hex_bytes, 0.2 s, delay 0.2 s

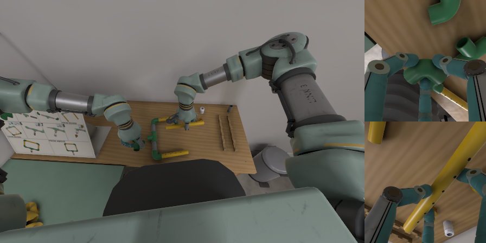R 18 521 358, 1 100 -3, -13 3 99, 56, tips 0 3 140, 42 31 147, -42 33 146. L -215 531 267, 1 100 -4, 12 4 99, 26, tips 0 20 146, 17 -9 146, -20 -12 146. Base. Head -7 53. Camera 602, 0 80 60, 100 0 0

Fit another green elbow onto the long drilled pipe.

7FB806803800800800B528008008008008008008008008006FC95579690E79C810EA98008008007FC7F47FF800800800800800800800800
